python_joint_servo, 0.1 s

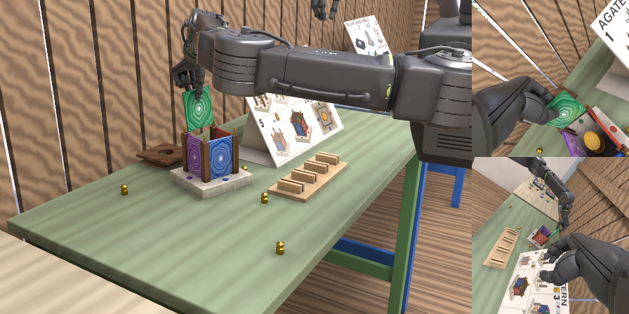R joints 164 69 -138 97 138 -81 -38, 422 -319 383, 0 0 -100, 45 89 0, 21, tips 12 23 104, 20 56 105, 6 56 105, -8 33 55, -18 33 50. L joints 97 21 -90 74 81 -57 31, 641 0 216, -2 -10 -99, -88 46 -3, 1, tips 13 -30 104, 20 -44 106, 6 -44 106, -8 -36 48, -18 -35 44. Torso joints 731. Base. Camera 30 973 502, 43 -83 -36, -89 -46 -1
right.servo_j([2.861, 1.197, -2.411, 1.700, 2.413, -1.412, -0.668])
right.gripper.move(0.021)
right.move_thumb(0.012, 0.023, 0.104)
right.move_index(0.020, 0.056, 0.105)
right.move_middle(0.006, 0.056, 0.105)
right.move_ring(-0.008, 0.033, 0.055)
right.move_little(-0.018, 0.033, 0.050)
left.servo_j([1.687, 0.360, -1.565, 1.294, 1.416, -1.002, 0.548])
left.gripper.move(0.001)
left.move_thumb(0.013, -0.030, 0.104)
left.move_index(0.020, -0.044, 0.106)
left.move_middle(0.006, -0.044, 0.106)
left.move_ring(-0.008, -0.036, 0.048)
left.move_little(-0.018, -0.035, 0.044)
torso.move(0.731)
base.move(0.000, 0.000, 0.000)

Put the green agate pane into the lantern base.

right.move_thumb(0.012, 0.022, 0.104)
right.move_little(-0.018, 0.033, 0.051)
left.servo_j([1.678, 0.362, -1.567, 1.291, 1.411, -0.994, 0.545])
left.move_thumb(0.013, -0.039, 0.101)
left.move_index(0.019, -0.041, 0.105)
left.move_middle(0.005, -0.039, 0.104)
left.move_ring(-0.008, -0.035, 0.049)
left.move_little(-0.018, -0.035, 0.043)
